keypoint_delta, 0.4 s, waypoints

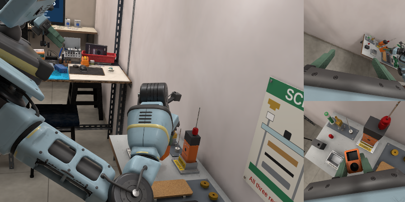R 95 444 865, 27 87 42, 86 -1 -51, 34. L -358 237 1235, 76 65 2, 32 -35 -88, 110. Base. Camera 552, 4 34 94, 99 -12 0

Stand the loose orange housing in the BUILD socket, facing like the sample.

R475495534577498448505499469 L500500500
